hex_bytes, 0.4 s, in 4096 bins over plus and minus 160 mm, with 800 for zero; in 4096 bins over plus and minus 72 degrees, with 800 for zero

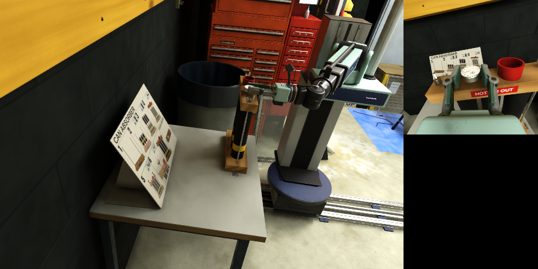R 223 396 953, -99 -1 12, 12 13 99, 43. Camera 731, 5 54 84, 100 -9 0

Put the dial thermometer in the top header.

7F28018008007F97F76A5
